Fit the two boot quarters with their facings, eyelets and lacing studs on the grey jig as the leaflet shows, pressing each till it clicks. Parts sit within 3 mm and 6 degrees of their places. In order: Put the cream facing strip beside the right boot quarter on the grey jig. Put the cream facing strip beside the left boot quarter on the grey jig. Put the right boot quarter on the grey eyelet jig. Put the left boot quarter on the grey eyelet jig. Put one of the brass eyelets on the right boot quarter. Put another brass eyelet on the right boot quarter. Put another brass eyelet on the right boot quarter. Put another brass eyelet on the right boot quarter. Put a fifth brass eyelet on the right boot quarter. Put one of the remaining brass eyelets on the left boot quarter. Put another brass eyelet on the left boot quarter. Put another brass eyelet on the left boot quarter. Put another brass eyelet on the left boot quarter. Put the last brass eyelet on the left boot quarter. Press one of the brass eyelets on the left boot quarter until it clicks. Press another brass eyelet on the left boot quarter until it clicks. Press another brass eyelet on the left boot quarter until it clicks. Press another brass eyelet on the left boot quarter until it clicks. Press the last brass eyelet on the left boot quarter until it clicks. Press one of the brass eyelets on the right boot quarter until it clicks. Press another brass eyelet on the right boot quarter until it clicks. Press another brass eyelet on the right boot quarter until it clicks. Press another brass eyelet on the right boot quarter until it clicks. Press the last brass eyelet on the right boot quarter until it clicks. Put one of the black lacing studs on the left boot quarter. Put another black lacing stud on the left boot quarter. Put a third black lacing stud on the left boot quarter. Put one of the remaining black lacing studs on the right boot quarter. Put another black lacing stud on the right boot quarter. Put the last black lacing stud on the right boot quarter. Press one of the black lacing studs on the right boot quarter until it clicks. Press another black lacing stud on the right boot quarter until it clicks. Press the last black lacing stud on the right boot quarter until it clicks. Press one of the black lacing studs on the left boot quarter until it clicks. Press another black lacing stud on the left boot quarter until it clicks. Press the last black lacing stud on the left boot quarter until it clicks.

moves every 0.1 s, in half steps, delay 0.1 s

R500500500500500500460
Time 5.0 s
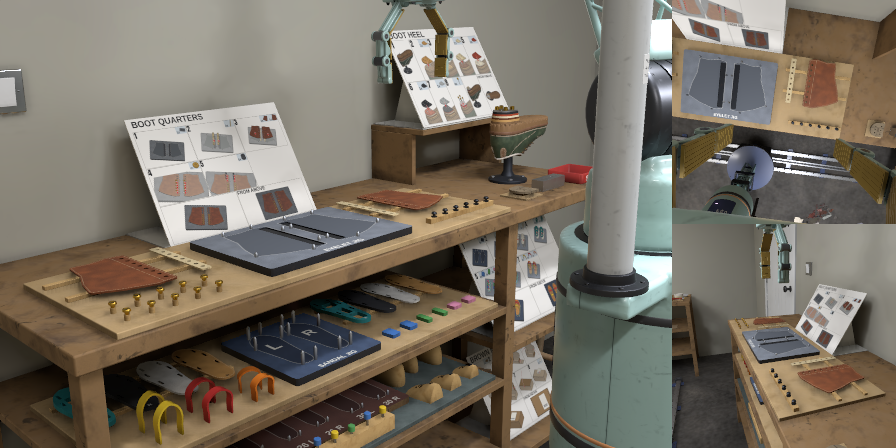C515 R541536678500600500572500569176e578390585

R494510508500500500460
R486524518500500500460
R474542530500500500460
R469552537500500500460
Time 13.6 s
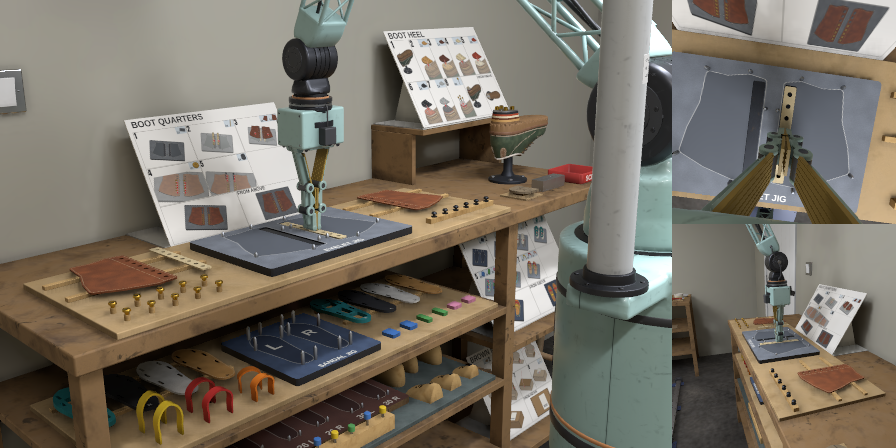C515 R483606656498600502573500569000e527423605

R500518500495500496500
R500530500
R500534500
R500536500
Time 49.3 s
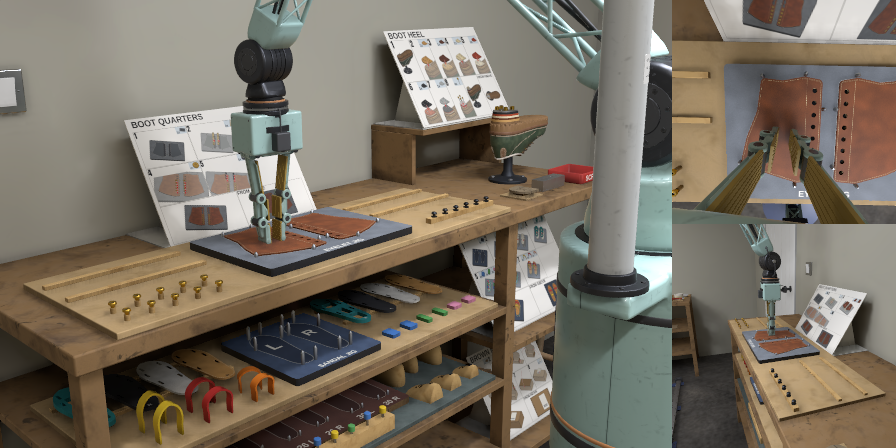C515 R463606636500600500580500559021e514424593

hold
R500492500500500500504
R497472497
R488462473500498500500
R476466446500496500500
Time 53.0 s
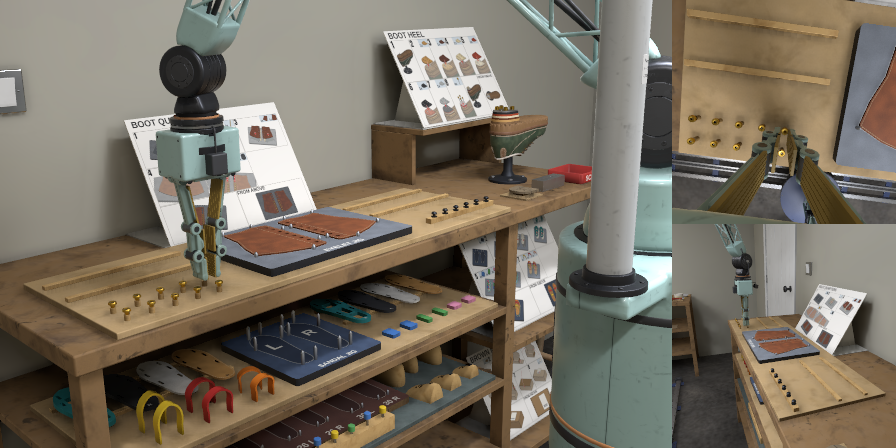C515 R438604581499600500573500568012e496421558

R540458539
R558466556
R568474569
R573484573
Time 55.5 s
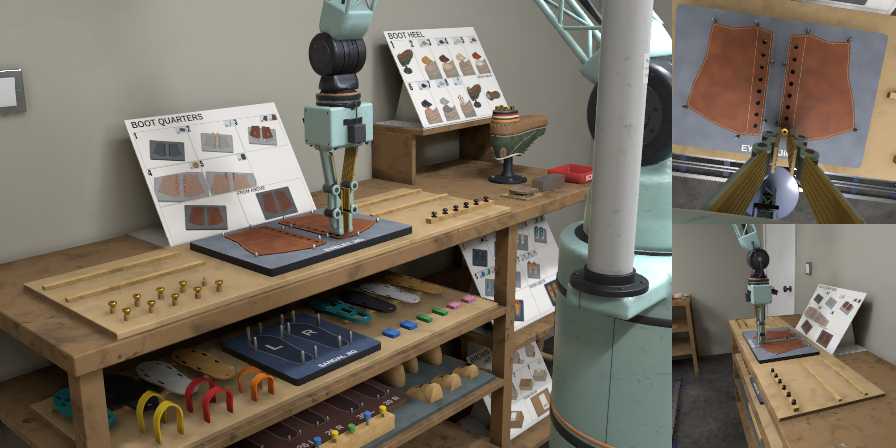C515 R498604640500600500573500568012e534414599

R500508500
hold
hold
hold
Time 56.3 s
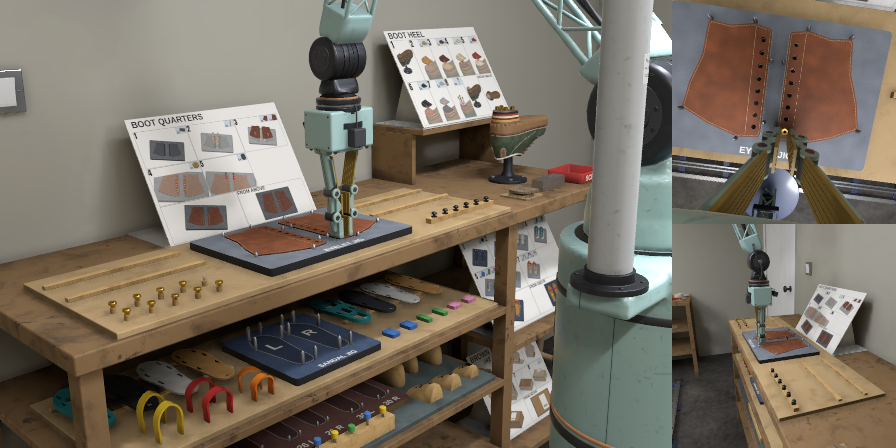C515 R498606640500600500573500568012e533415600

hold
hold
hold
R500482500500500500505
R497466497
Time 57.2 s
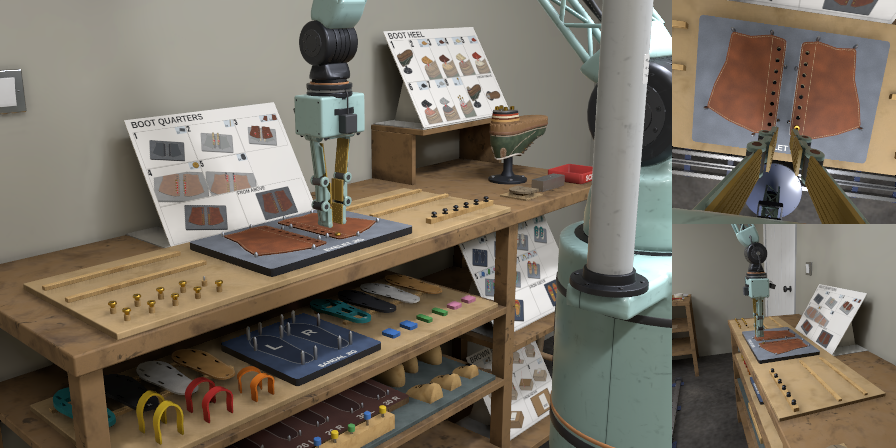C515 R493597634500600501573500568025e534410593

R430490421
R430492421
R430496421
R430500421
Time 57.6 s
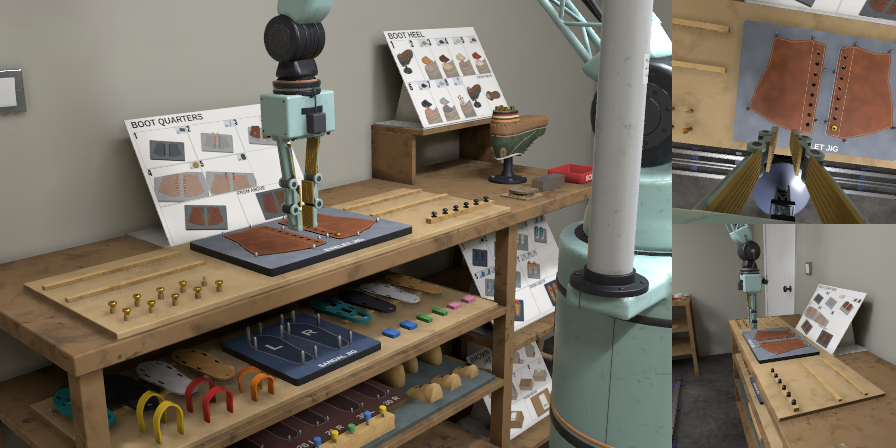C515 R478595617501600501573499568025e525408580

R430502421
R430502419
R430506419
R430508421
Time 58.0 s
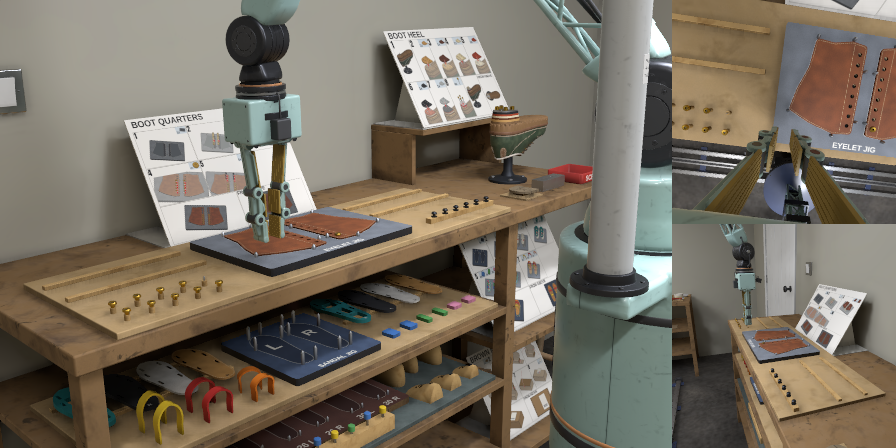C515 R463595599501600502573498568025e516409569

R429510423
R431514422
R439522430
R450530443
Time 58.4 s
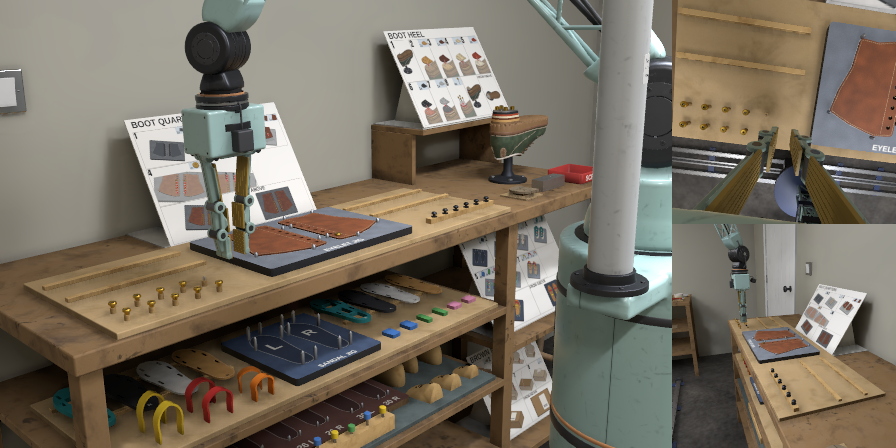C515 R448597582501600502573498568025e506412558

R471536466
R487540485
R496532498
R499520502
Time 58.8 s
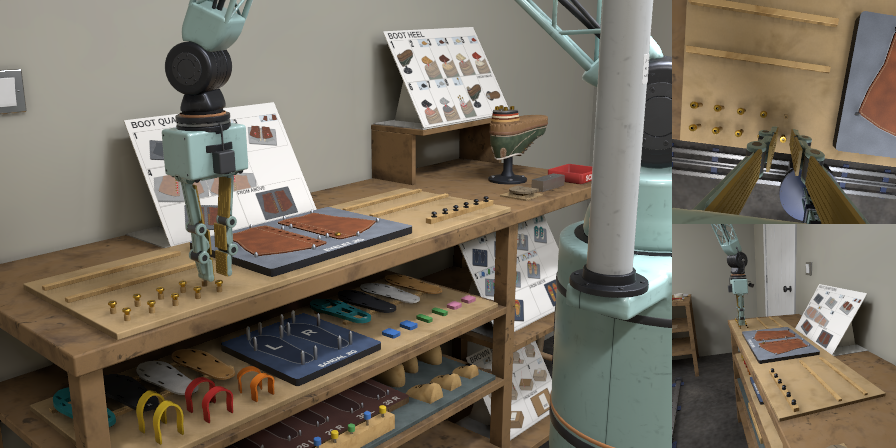C515 R442605576501600501573499568025e498418554

hold
R500502500
hold
hold
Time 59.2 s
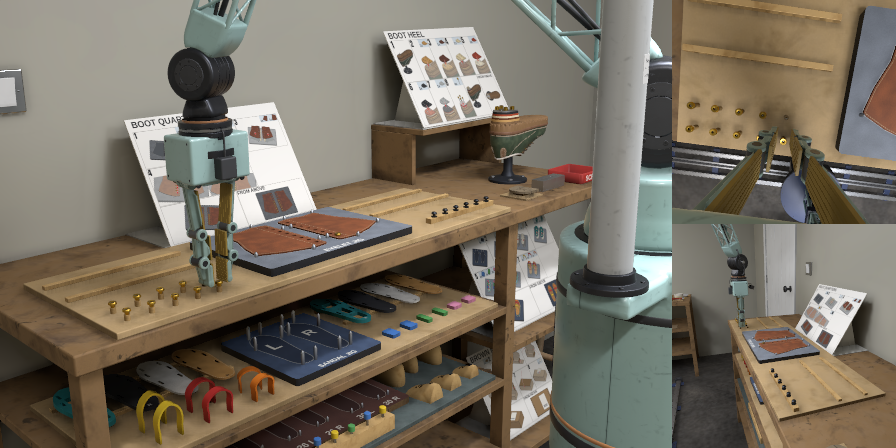C515 R442607576500600500573500568025e497420556

R500500500500500500482
hold
hold
hold
hold
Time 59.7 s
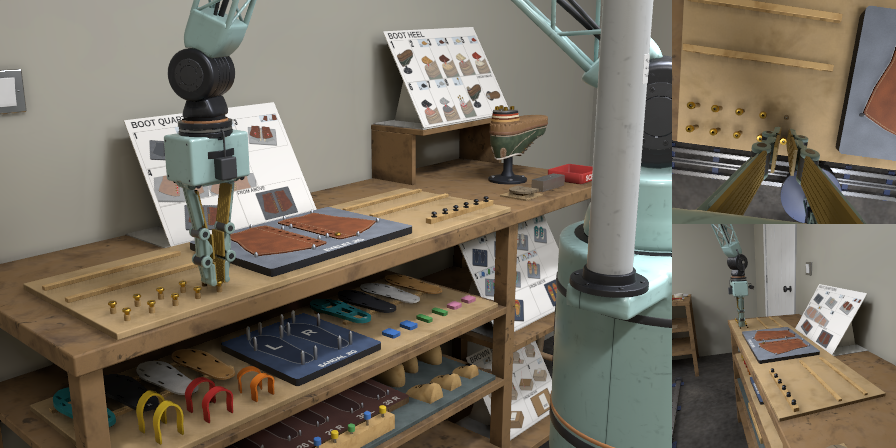C515 R442607576500600500573500568013e497420556

hold
hold
hold
R499482502
R502464505
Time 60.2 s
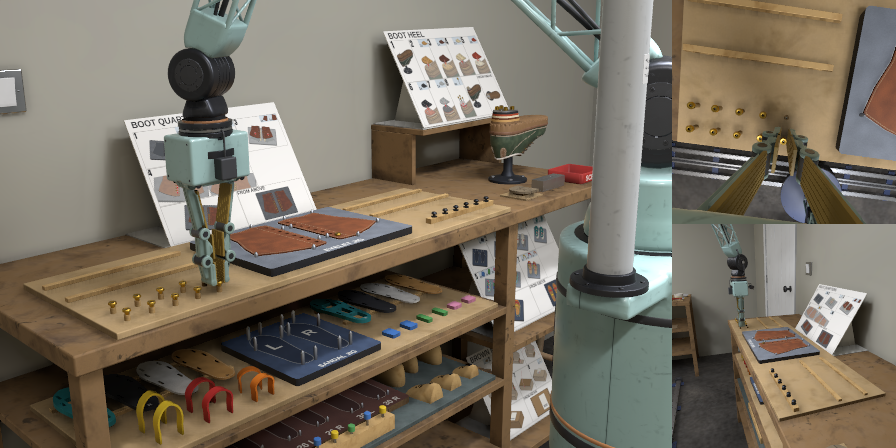C515 R442607576500600500573500568012e497420556

R516454522
R533458545
R548464569
R556476581
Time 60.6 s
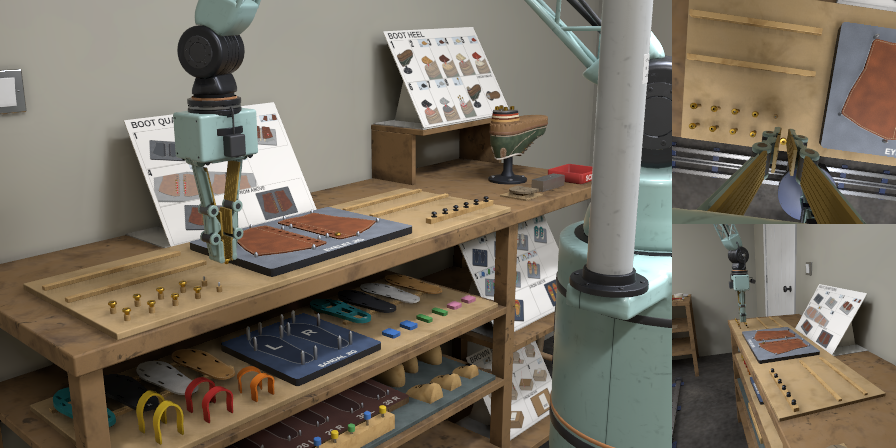C515 R447597583499600500573501568012e504414557

R560486587
R560490587
R560492587
R562494588
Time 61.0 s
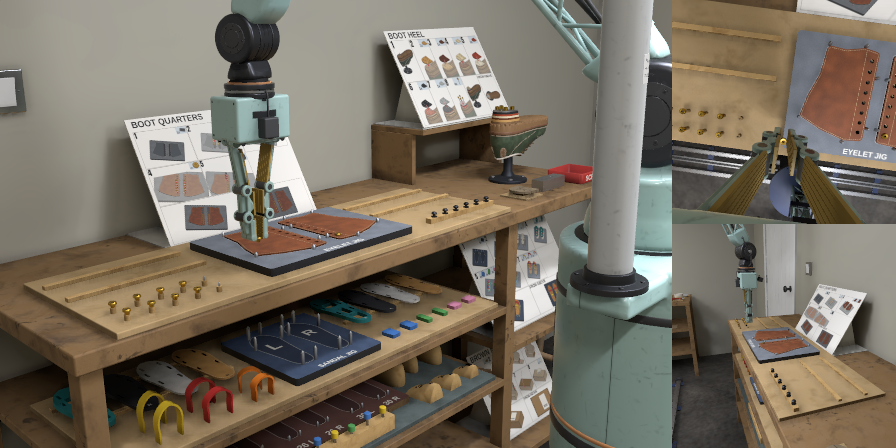C515 R460594602499600499573502568012e514410568

R562498588
R561500590
R559502589
R560504587
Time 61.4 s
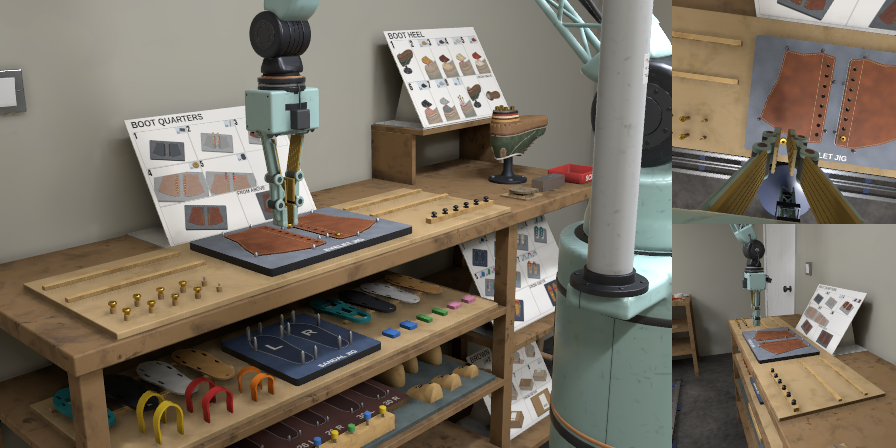C515 R473593621499600499573502568012e523410580

R560508587
R558512587
R554518580
R546524566
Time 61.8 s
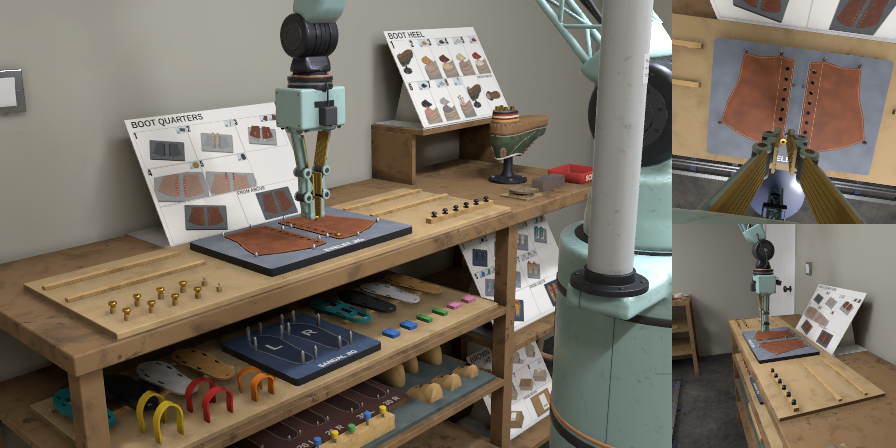C515 R486595640499600499573502568012e531412592

R529532543503500497500
R513536521
R504532506
R500520500
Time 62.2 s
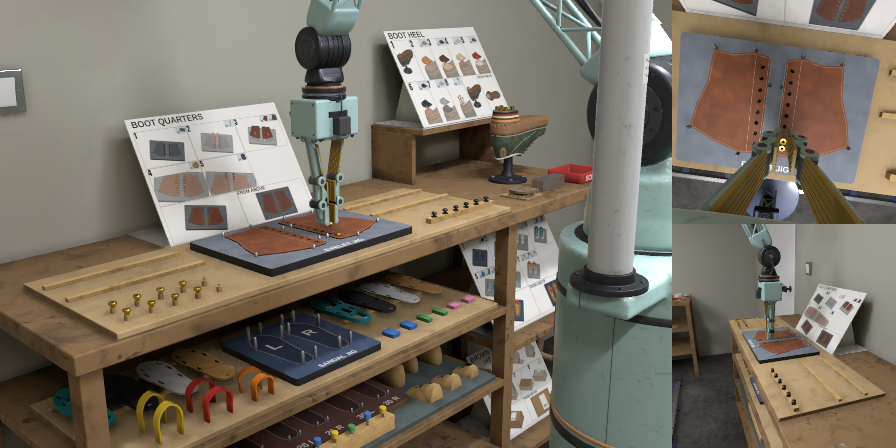C515 R491602648500600499573501568012e533416601

hold
hold
hold
R498506499
R498510499
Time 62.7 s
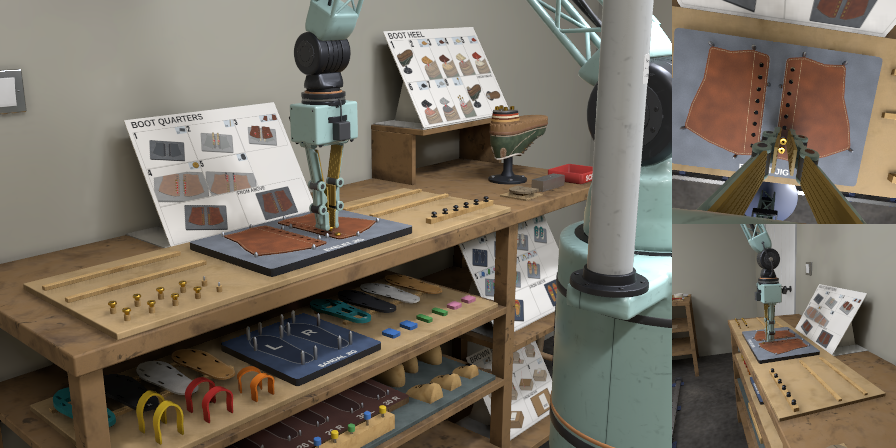C515 R491603648500600500573500568012e531418602

R500512500
R500508500
R500504500
hold
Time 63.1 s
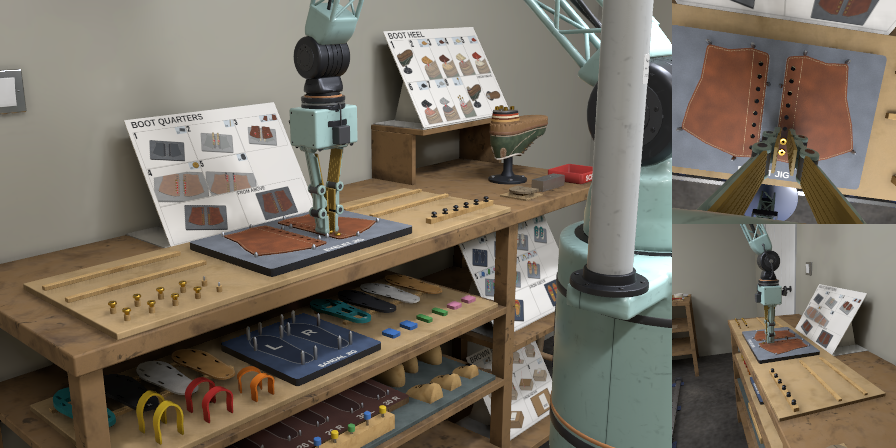C515 R491605648500600500573500568012e530419603

hold
R500500500500500500510
R500500500500500500507
hold
hold
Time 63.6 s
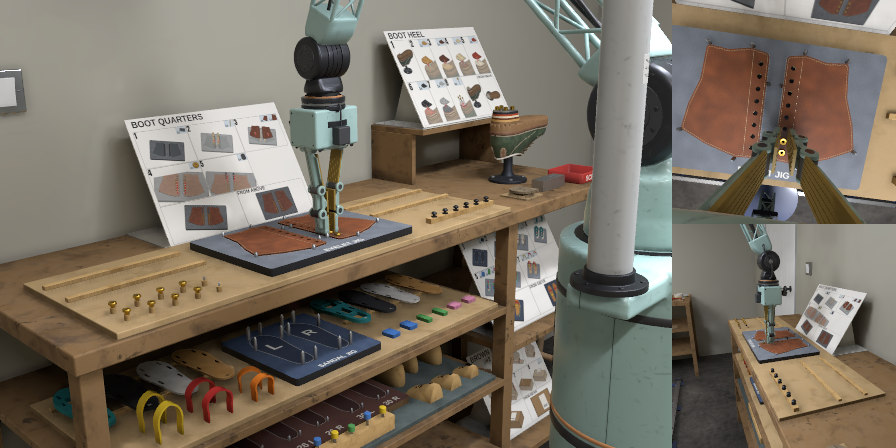C515 R491606648500600500573500568013e530419603

hold
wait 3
R500482500500500500505
R497464497
R485450480
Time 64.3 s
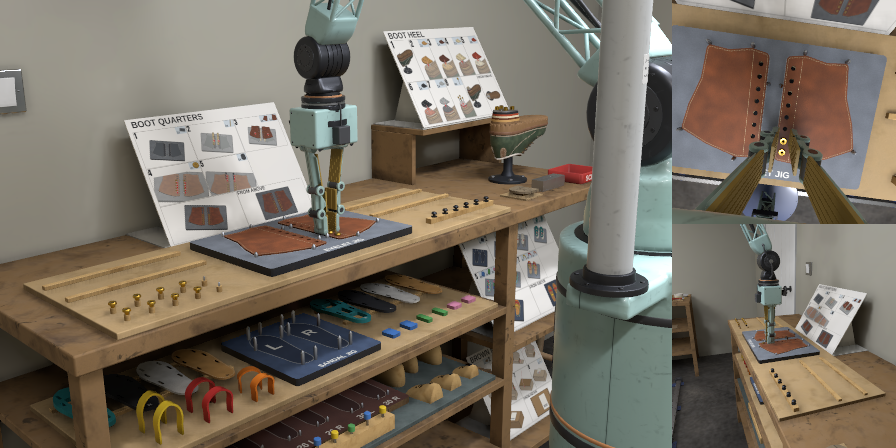C515 R491604648500600500573500568021e531418602

R466452463
R447458442
R434468432
R428478425
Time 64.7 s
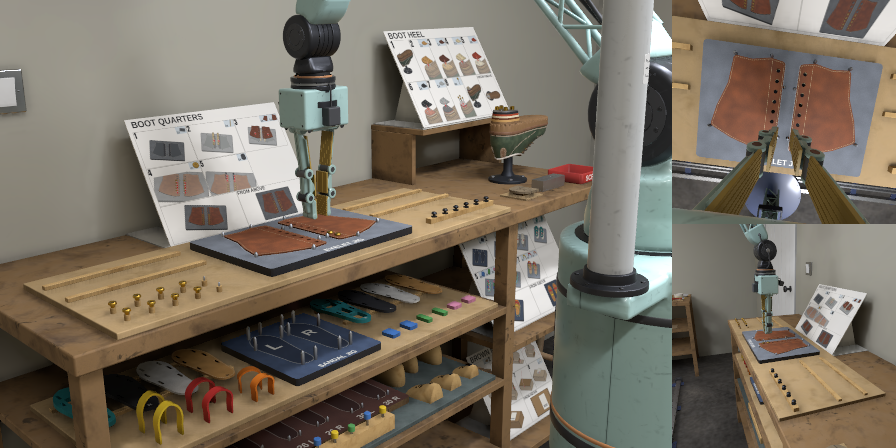C515 R484594641500600501573500568025e531412592

R429484423
R429490423
R427492422
R427494422
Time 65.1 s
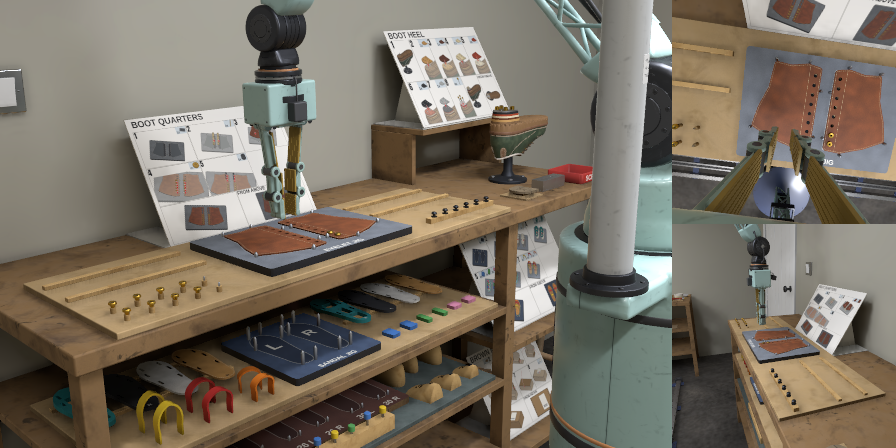C515 R469590624501600501573499568025e523410580

R427496422
R427500422
R427502422
R429504423
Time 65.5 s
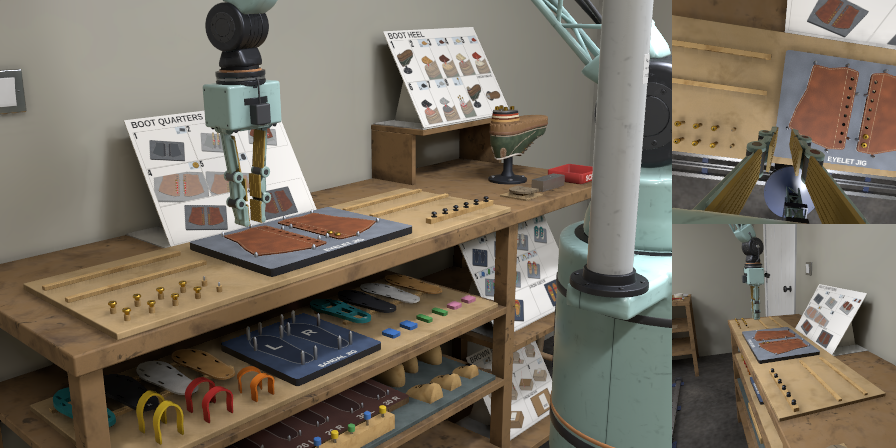C515 R453589607501600501573498568025e514411569

R429506423
R429510423
R428514425
R436518431
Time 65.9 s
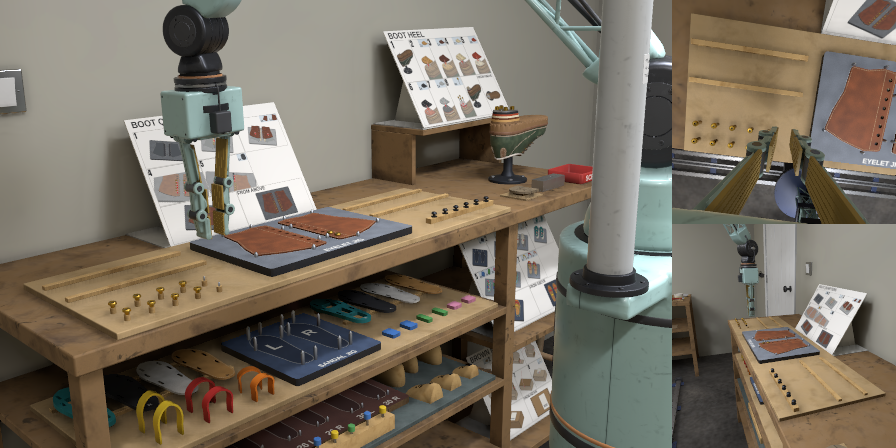C515 R438590590501600501573498568025e505414559

R447526442
R466532463
R481536483
R495530498
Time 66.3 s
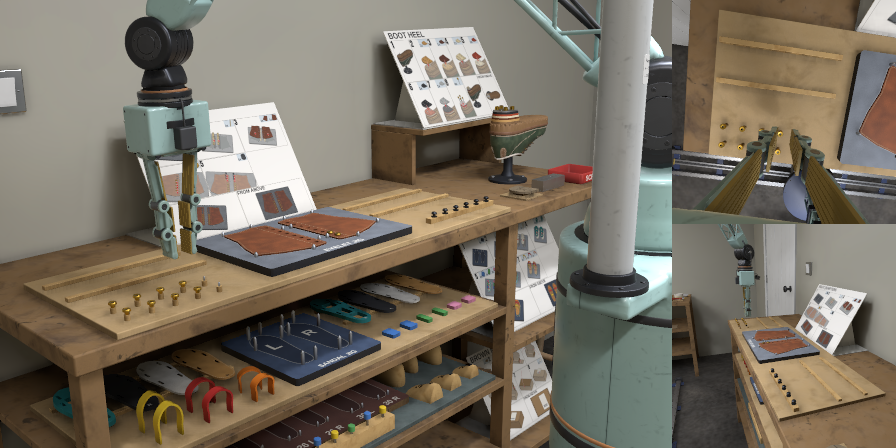C515 R426595577501600501573498568025e496419552

R499518502
R502508501
hold
hold
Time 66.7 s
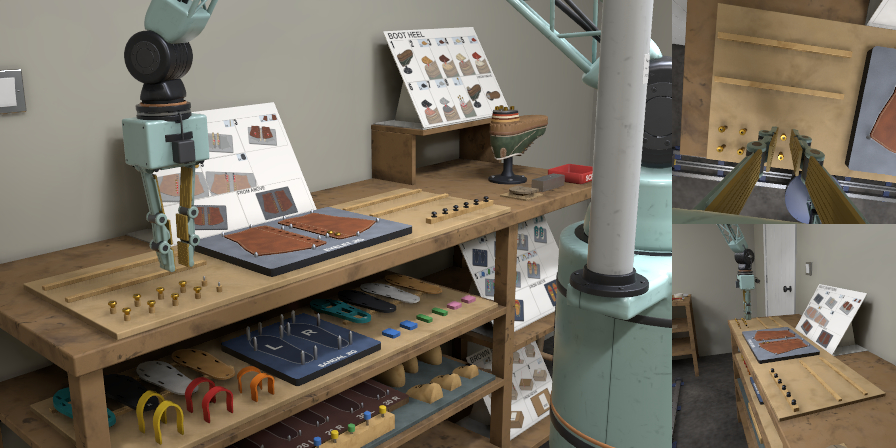C515 R426600577500600500573500568025e494422553

hold
R506512496
R511522490
R510528491
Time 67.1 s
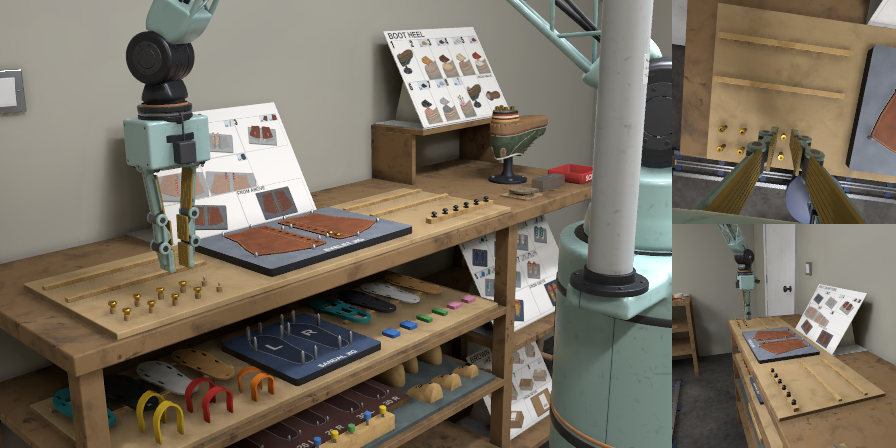C515 R426601576500600500573500568025e494422553

R507526494
R503520497
R499512497
R500504500
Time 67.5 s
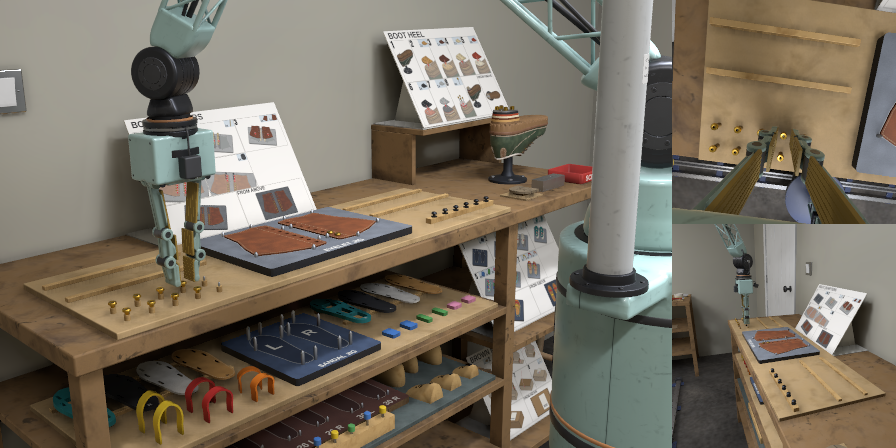C515 R428606575500600500573500568025e491424554

R499502502
hold
hold
R500500500500500500482
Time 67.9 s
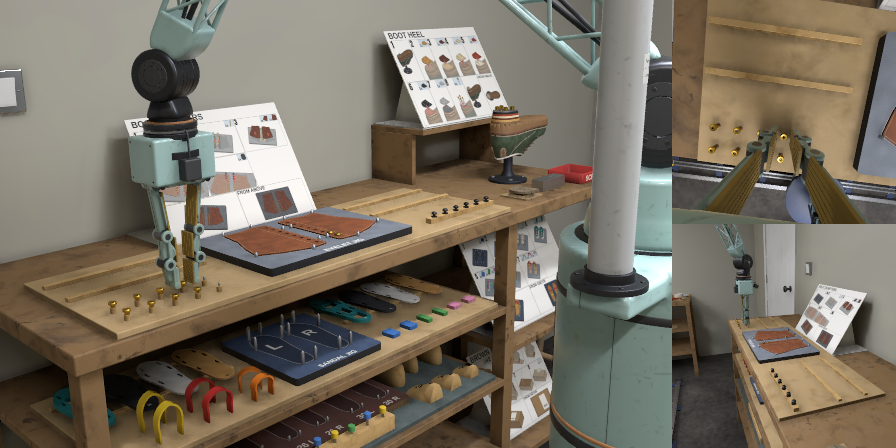C515 R428607575500600500573500568025e491425554

hold
hold
hold
hold
hold
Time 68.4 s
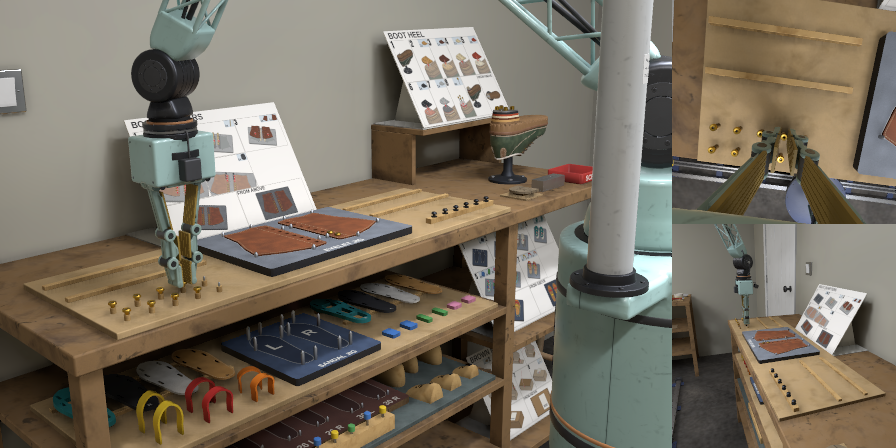C515 R428607575500600500573500568013e491425554

hold
hold
R500482500
R503464503
R517454521
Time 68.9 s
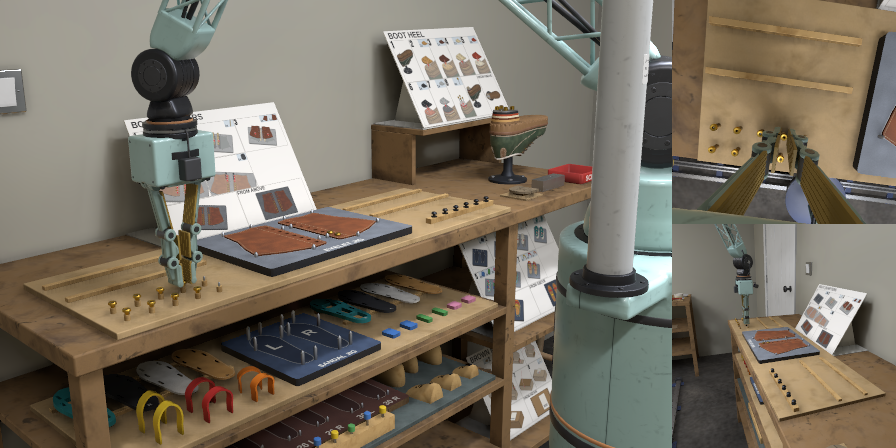C515 R428606575500600500573500568012e492424554

R534456541
R552464562
R561472575
R564484583
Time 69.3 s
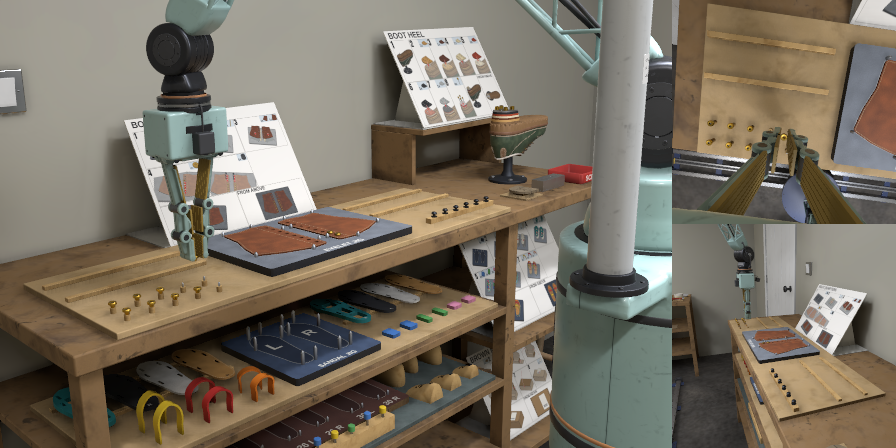C515 R434596583499600500573501568012e500417557

R567488582
R567492582
R567494582
R567496582
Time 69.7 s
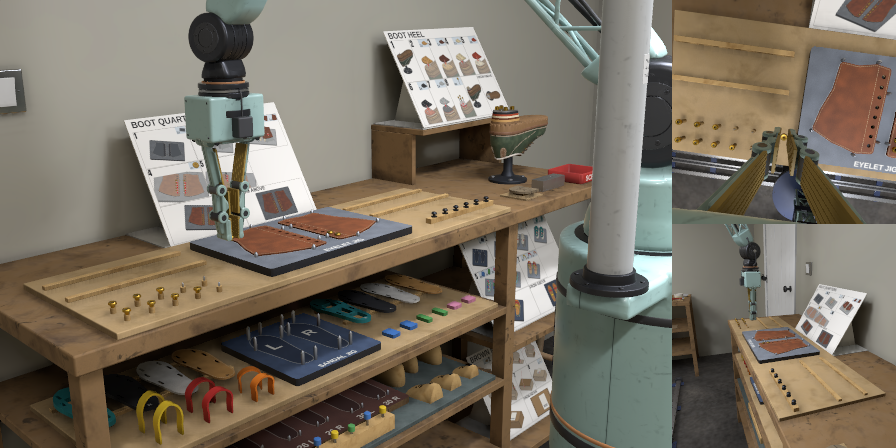C515 R449593601499600499573502568012e510413568

R567498582
R566500583
R566502583
R566504583
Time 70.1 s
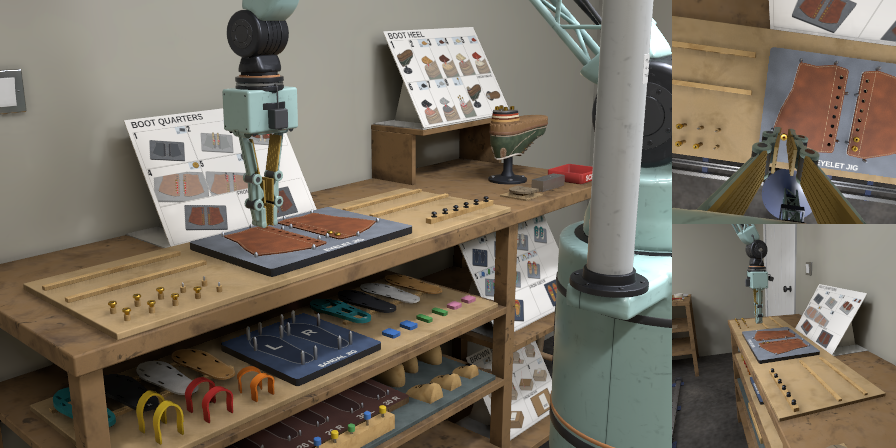C515 R463592619499600499573502568012e519412579

R567506582
R567510582
R563514580
R558520573
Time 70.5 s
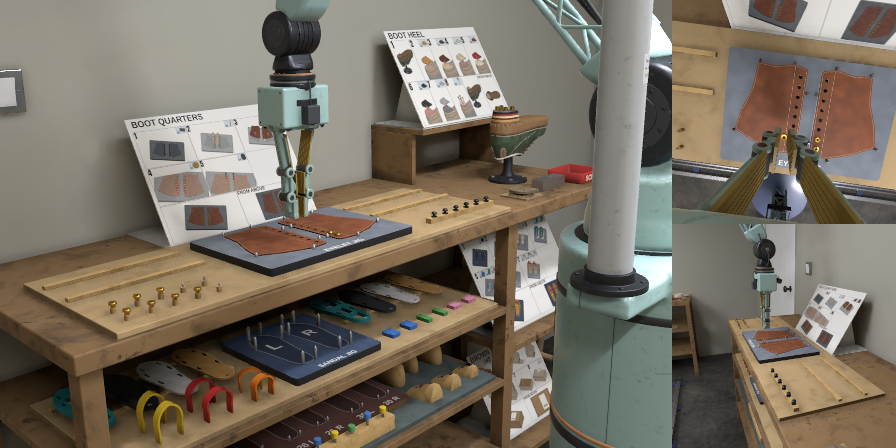C515 R478594637499600499573502568012e528413591

R549524563
R531532540
R514538519
R502532505
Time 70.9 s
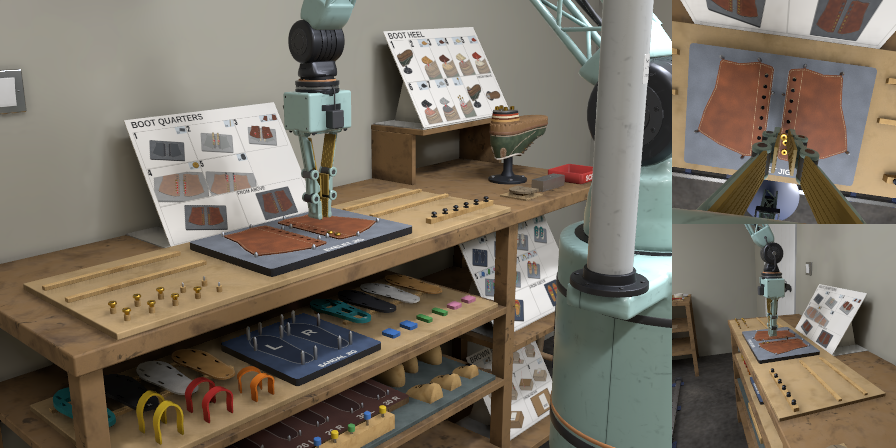C515 R488599650499600498573502568012e532417601

R500518500
R500508500
R500502500
hold
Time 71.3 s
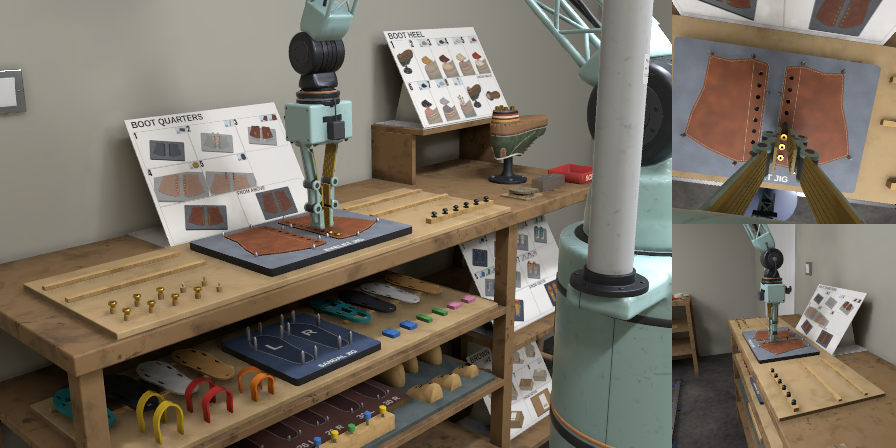C515 R489603651500600500573500568012e530419603

hold
R500506500
R500510500
R498510499
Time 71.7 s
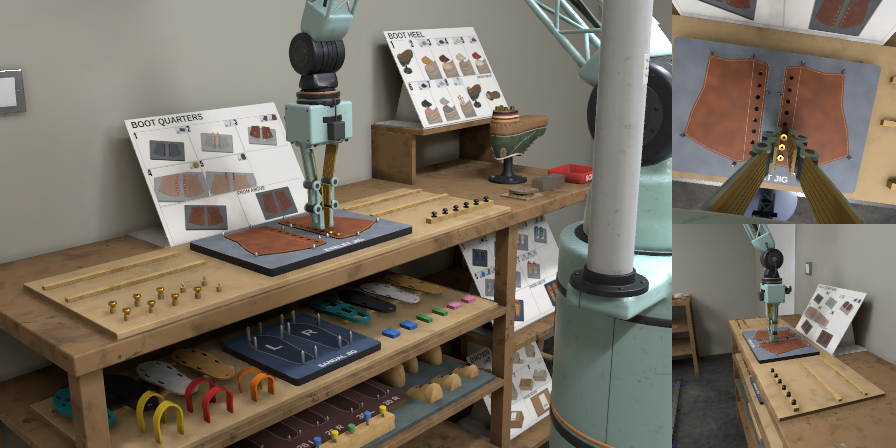C515 R489604651500600500573500568012e530420603

R499508497
hold
hold
hold
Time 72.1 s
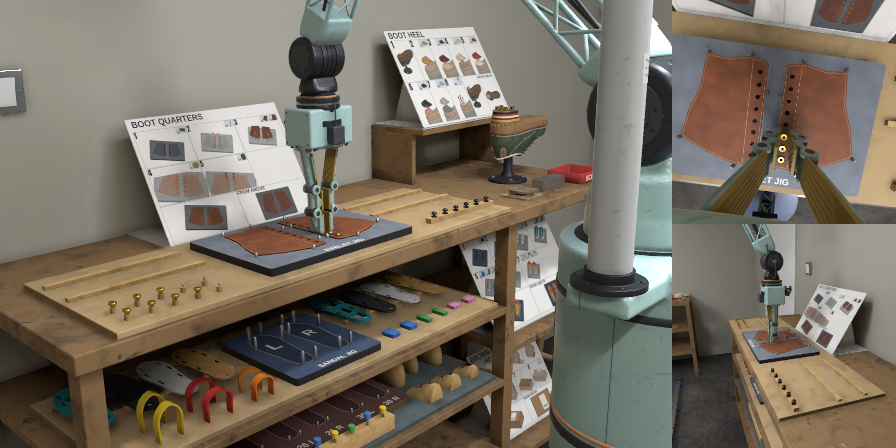C515 R489606651500600500573500568012e529421604

hold
R500500500500500500510
R500500500500500500507
hold
hold
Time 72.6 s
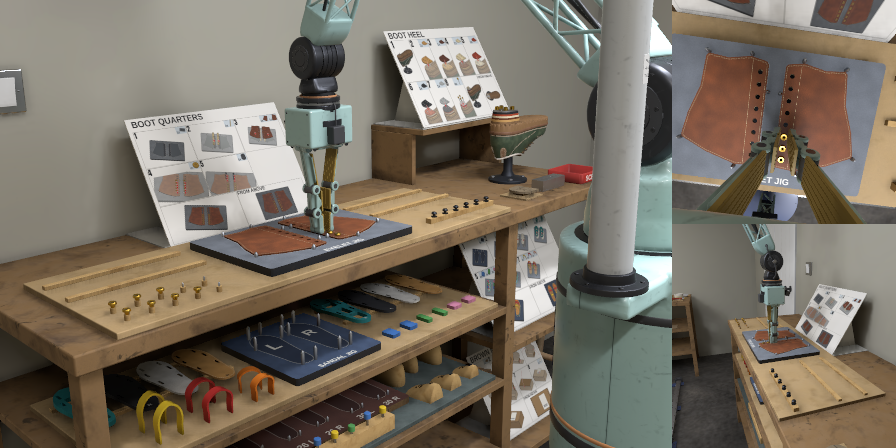C515 R489606651500600500573500568020e529421604

hold
hold
R500482500500500500505
R497466497
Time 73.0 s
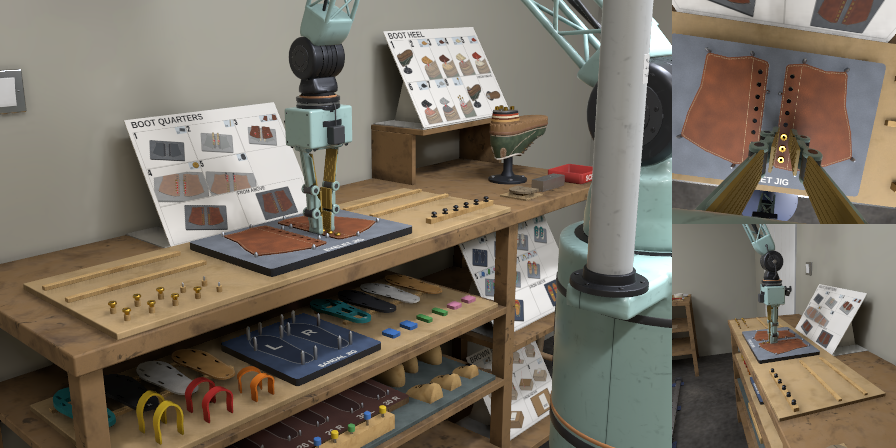C515 R489605651500600500573500568020e529421604

R485458474
R468464449
R451470426
R445478415
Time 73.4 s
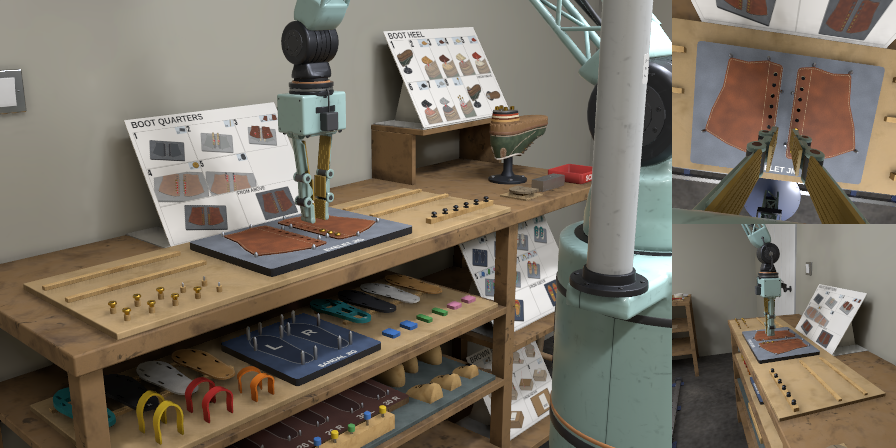C515 R484597643500600500573500568025e530415597

R442488409
R442492409
R442494409
R442498409
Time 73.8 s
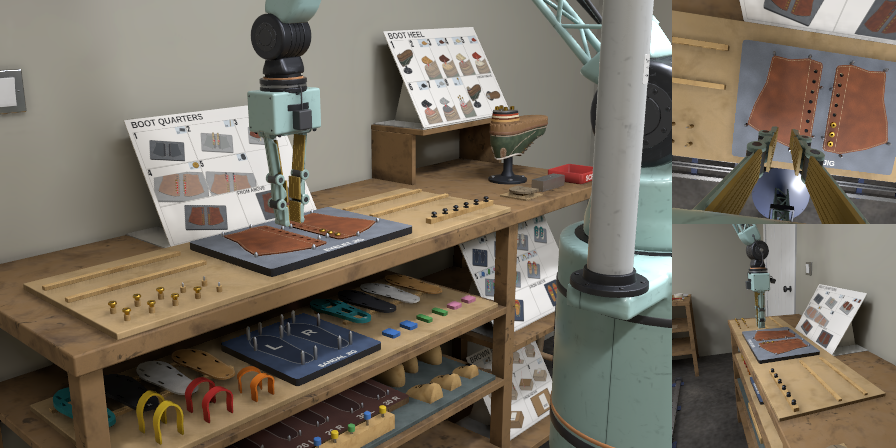C515 R471594623500600501573499568025e523411583

R442500409
R440502408
R440502408
R442504409
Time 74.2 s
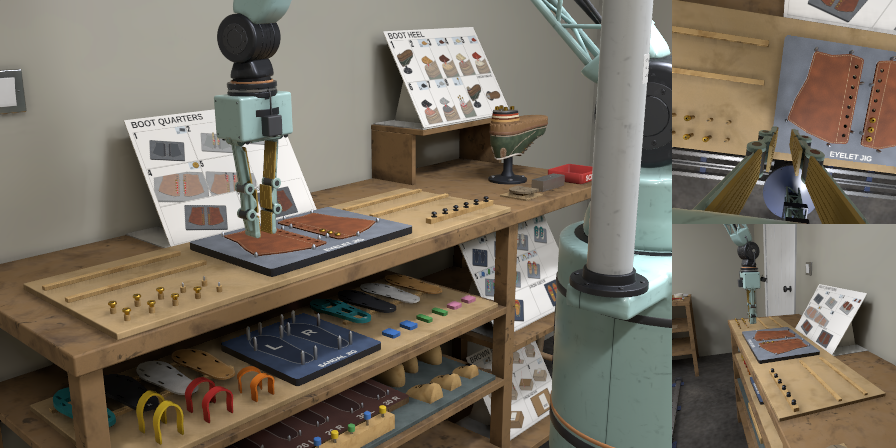C515 R459594603501600502573498568025e515411571

R442508409
R442510409
R442514409
R443518412
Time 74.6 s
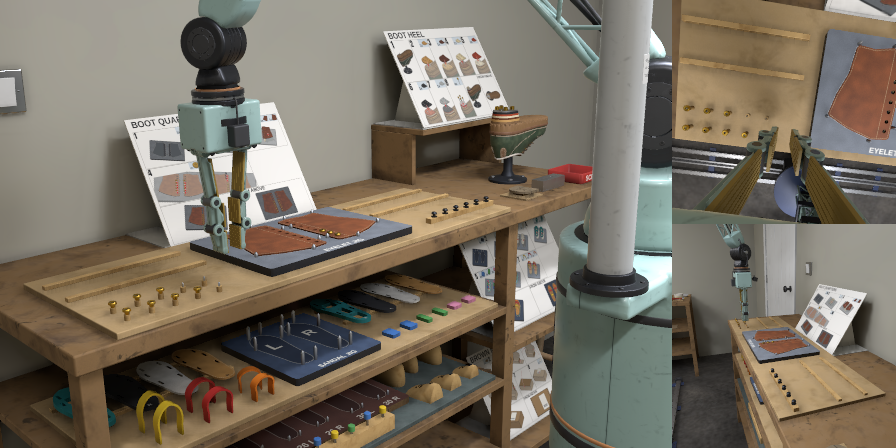C515 R446595584501600502573498568025e507412559

R449524421
R459530434
R474538460
R489542486
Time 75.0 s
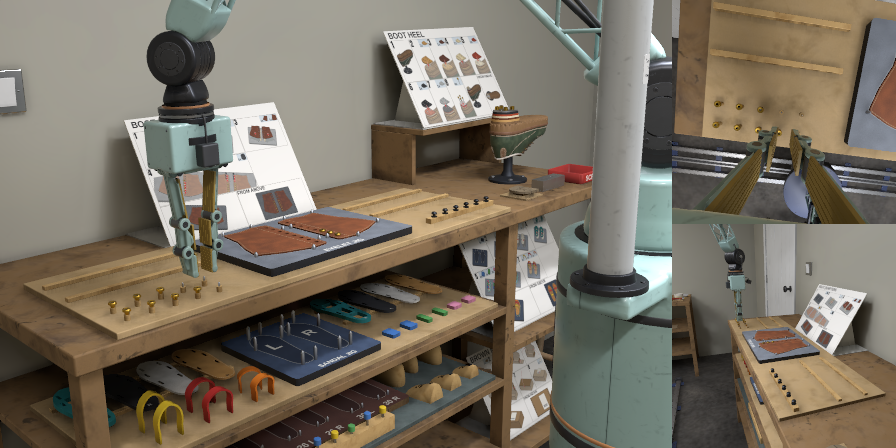C515 R436601568501600501573498568025e498417549

R498532499
R500520500
hold
R499502502
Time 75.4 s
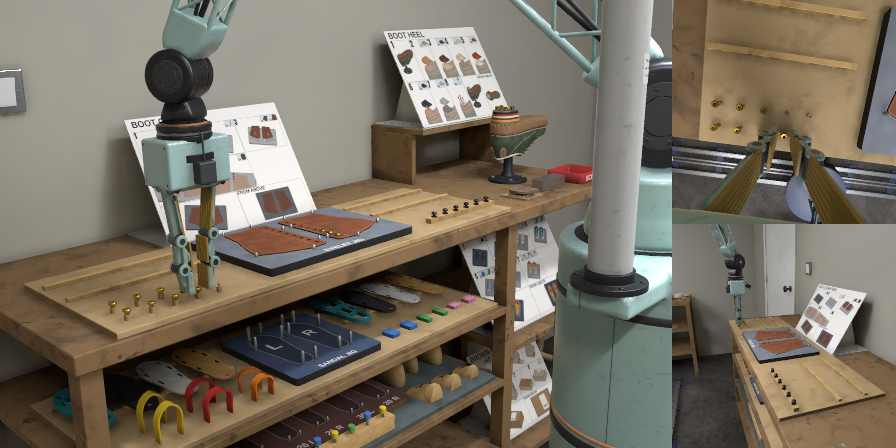C515 R435607567500600500573499568025e493421549

hold
hold
R500500500500500500482
hold
hold
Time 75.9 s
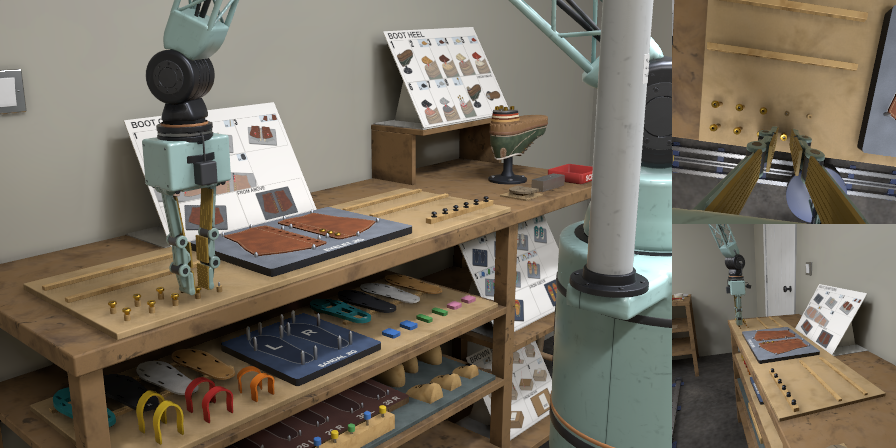C515 R435607567500600500573500568024e493421549

hold
hold
hold
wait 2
R500484500
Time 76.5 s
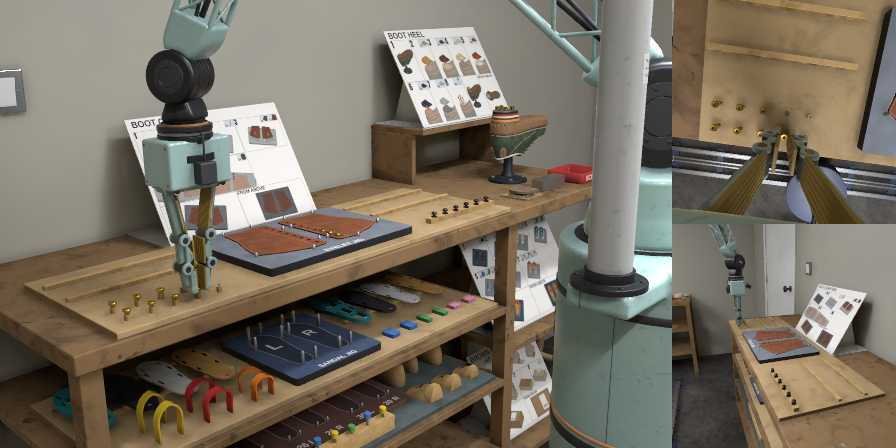C515 R435607567500600500573500568012e493421549

R503464503
R516452524
R529454550
R542464575
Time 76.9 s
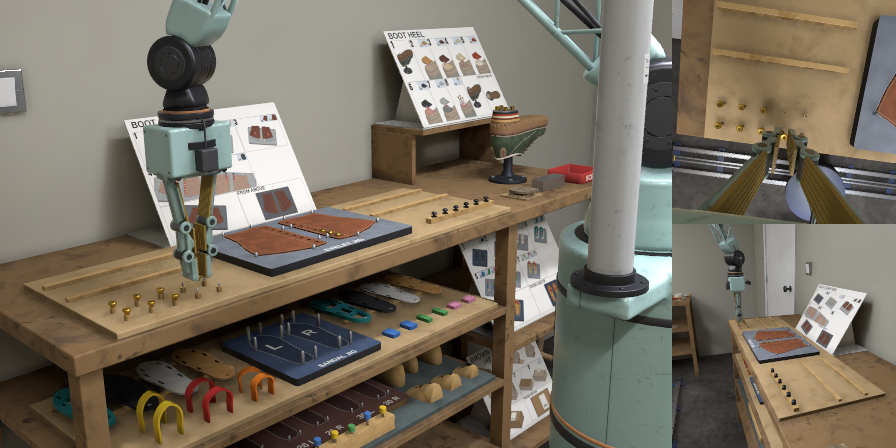C515 R437600569500600501573500568012e498417549

R549474587
R552484595
R554486596
R555490594
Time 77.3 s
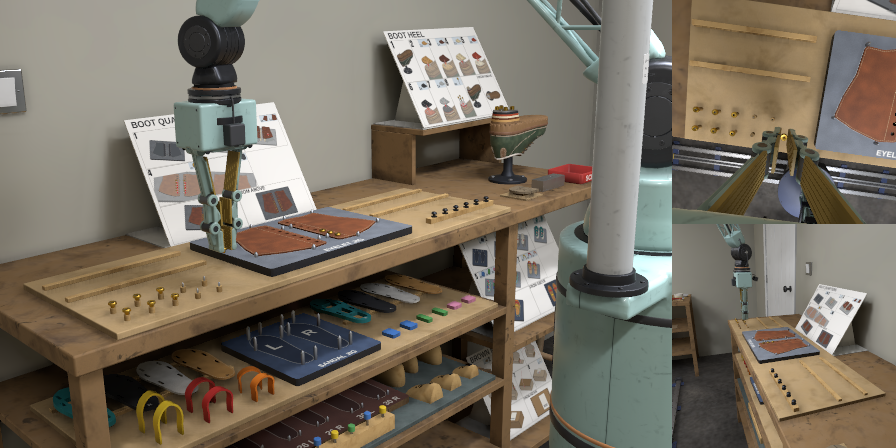C515 R446594587499600499573502569012e508412560

R555494594
R554496596
R553498598
R553502598
